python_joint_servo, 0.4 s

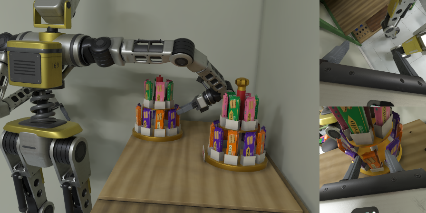R joints -47 97 6 65 -19 99 -137, 276 -474 979, -10 86 -50, 99 11 0, 58. L joints -25 8 1 134 48 -105 71, 212 113 858, -5 -62 -78, -82 47 -32, 110. Torso joints 469. Base. Camera -1115 -844 1292, 93 31 -20, 33 -94 4
right.servo_j([-0.814, 1.697, 0.105, 1.130, -0.340, 1.722, -2.392])
right.gripper.move(0.058)
left.servo_j([-0.435, 0.131, 0.023, 2.340, 0.838, -1.825, 1.240])
left.gripper.move(0.110)
torso.move(0.469)
base.move(0.000, 0.000, 0.000)

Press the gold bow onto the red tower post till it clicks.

right.servo_j([-0.605, 1.684, -0.050, 1.153, -0.366, 1.738, -2.351])
left.servo_j([-0.436, 0.128, 0.025, 2.340, 0.836, -1.827, 1.237])
